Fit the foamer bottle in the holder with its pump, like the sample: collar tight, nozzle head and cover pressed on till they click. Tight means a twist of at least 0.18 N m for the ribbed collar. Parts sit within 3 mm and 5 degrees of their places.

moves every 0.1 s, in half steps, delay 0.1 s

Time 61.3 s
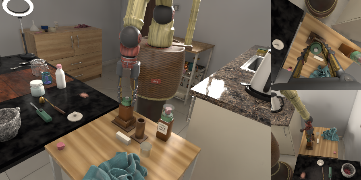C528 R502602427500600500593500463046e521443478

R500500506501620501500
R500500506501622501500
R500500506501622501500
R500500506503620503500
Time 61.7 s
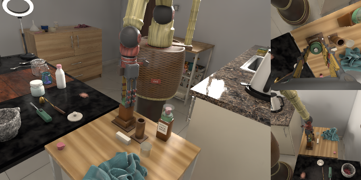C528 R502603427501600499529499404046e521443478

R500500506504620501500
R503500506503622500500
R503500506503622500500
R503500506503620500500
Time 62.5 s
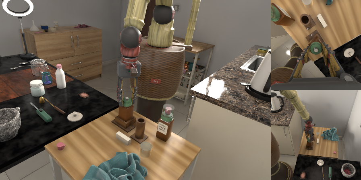C528 R502603427500600499400500492046e521443478

hold
hold
hold
R500498503503500500511
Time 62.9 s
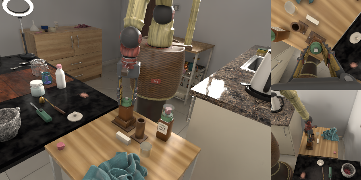C528 R502603428500600499401500513046e521443478

hold
R501498501500500500500
hold
hold
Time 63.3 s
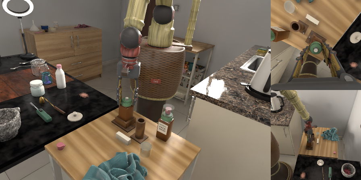C528 R502603428500600500401500514055e521444478

hold
R500496500500474500500
R499496501500426500500
R500496503500392500500
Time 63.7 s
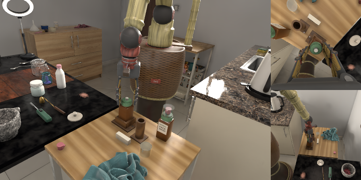C528 R502603427500600500401500489057e521444478

R500496503500380500500
R501496501500378500500
R501496501500380500500
R501498501500406500460
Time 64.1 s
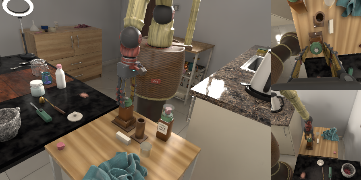C528 R502603428500600500446500416057e521443478

R500498503500454500460
R500496503500488500460
R500496503
hold
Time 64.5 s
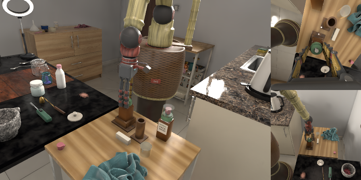C528 R502603428500600500465500406051e521443478

R501498501500500500460
R502498504500500500490
R502498504500500500490
R500498503500500500490
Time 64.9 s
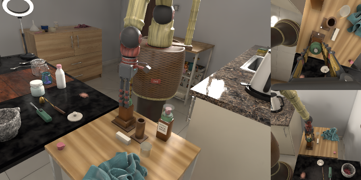C528 R502603427500600500465499406046e522443478

hold
R500498503500522500500
R500500503500558500500
R500500503500584500500
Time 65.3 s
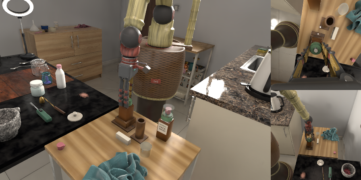C528 R502603427500600500447499415046e521443478

R501500501500592500500
R500500503500594500500
R500500503501594501500
R500500503501594501500
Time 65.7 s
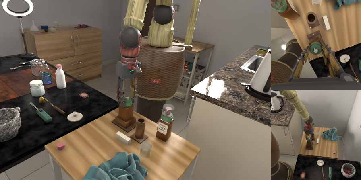C528 R502603427500600499405500468046e521444478

R500500503501594501500
R500500503501574501500
R500500503501536501500
hold
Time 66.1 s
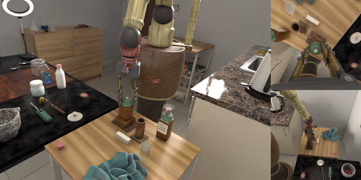C528 R502603427500600499402501517046e521444478

hold
R500500503501500501512
hold
hold
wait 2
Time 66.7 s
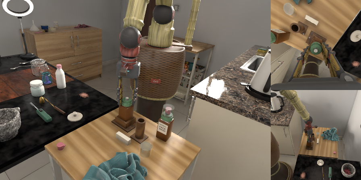C528 R502603428500600500402501518049e521444478

hold
R500494500500492500500
R499494501500450500500
R500496503500406500500
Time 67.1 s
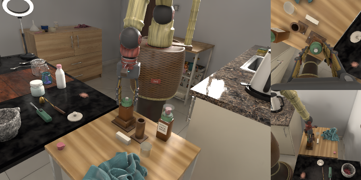C528 R502603427500600500400500503058e521444478

R500496503500384500500
R500496503500388500460
R500496503500428500460
R501496501500474500460
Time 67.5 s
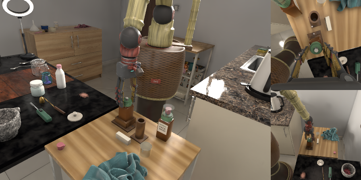C528 R502603428500600500424500435058e521444478

hold
hold
R500498503500500500460
R500498503500500500460
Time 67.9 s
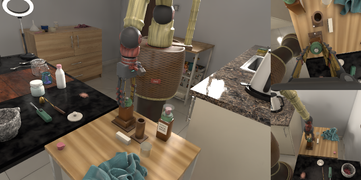C528 R502603427500600500425500434047e521444478

R500498503500500500490
R500498503500500500490
R500498503500500500490
R500498503500506500500
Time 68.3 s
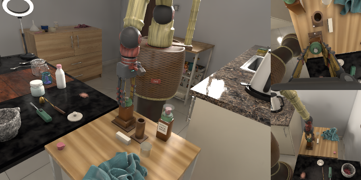C528 R502603428500600500425500434046e521444478

R500500503499534501500
R501500501499564501500
R501500501500578500500
R500500503500582500500
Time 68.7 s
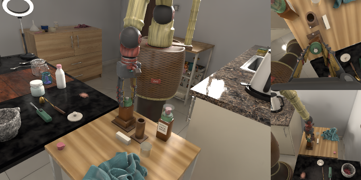C528 R502603427500600500406500467046e521444478

R500500503499584501500
R500500506501580501500
R499500507500556500500
hold
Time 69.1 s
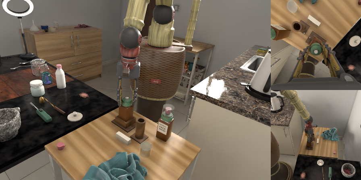C528 R502603426500600499401500514047e521444478

R502500513501512501500
hold
hold
R500502506503502500511
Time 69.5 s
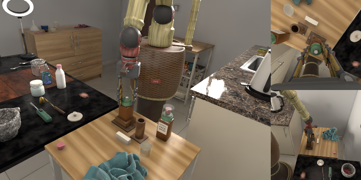C528 R502603427500600499402500519046e522444479

hold
hold
hold
hold
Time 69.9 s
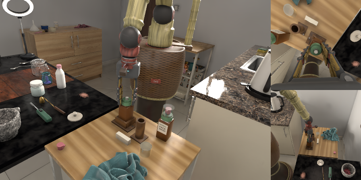C528 R502603428500600500402500519049e521444478

hold
hold
hold
R500496503500492500500
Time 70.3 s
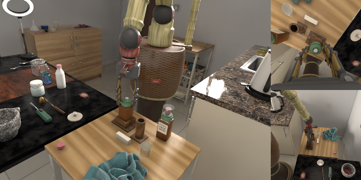C528 R502604428500600500402500519057e521444478

R502494504500450500500
R502492504500404500500
R502494504500384500500
R500496503500380500500
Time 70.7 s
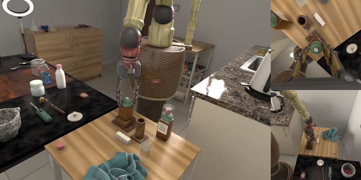C528 R502603428500600500404500473057e522444478

R500498503500378500500
R500498503500378500500
R500498503500380500500
R500496503500380500500
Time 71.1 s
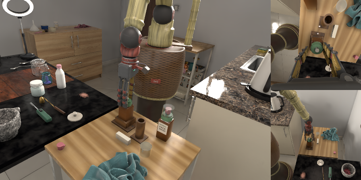C528 R502603428499600500472500404057e522444479

R500496503500380500500
R500496503500380500500
R500498500500380500500
R500498500500386500460
